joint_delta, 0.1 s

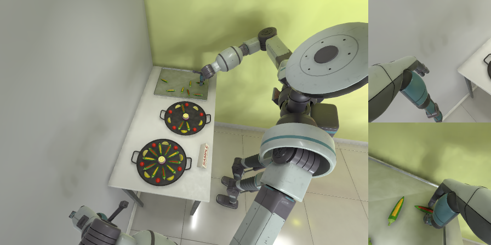R joints 96 72 -108 112 42 -87 138, 592 -516 884, 13 0 -99, 11 -99 1, 15, tips 21 33 153, 23 83 155, 8 54 93. L joints 35 65 11 95 65 -84 0, 638 659 1150, 0 0 -100, -100 0 0, 119, tips 21 13 152, 30 -130 154, 6 -130 154. Torso joints 523. Base. Camera 333 611 1925, 19 -54 -82, -93 -37 3

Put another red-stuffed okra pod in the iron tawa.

R500499500499499500501493t500504500i500496500m500500500 L501500499500500500500500 B500500500
